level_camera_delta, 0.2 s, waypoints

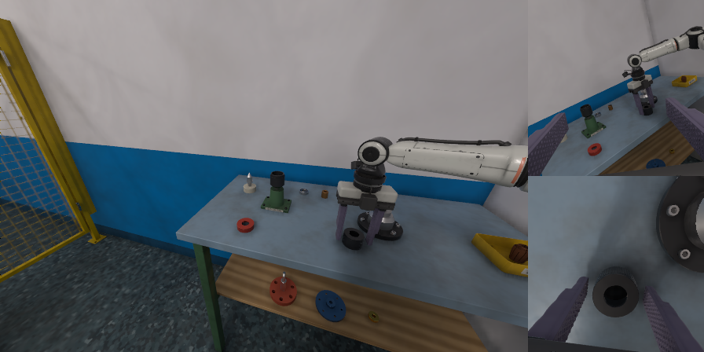R 263 371 402, 0 100 0, 97 0 -25, 72. L -241 88 94, 76 7 65, 64 14 -76, 128. Camera 397, 0 40 92, 100 0 0

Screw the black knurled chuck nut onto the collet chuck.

R501510501500500500500 L500500500
